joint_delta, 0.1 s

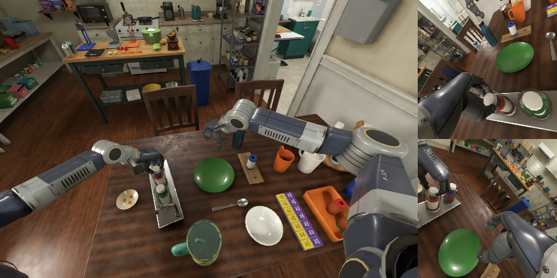R joints 31 82 -90 86 66 -56 28, 572 -52 289, 0 0 -100, 85 53 0, 56, tips 15 11 125, 24 82 126, 6 83 126, -10 40 66, -22 39 60. L joints 57 71 -100 85 81 -43 -16, 536 200 182, 0 1 -100, -73 68 1, 24, tips 16 -28 124, 23 -67 125, 4 -66 125, -10 -41 57, -21 -40 52. Torso joints 665. Base. Camera 115 -5 778, 70 -5 -71, -7 -100 0

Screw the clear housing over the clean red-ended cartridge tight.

R499500500499500500500499t500500500i500500500m500500500r500500500l500500500 L465482557404667398176485t504460481i497522492m502519491r499499499l500500500 B500500500
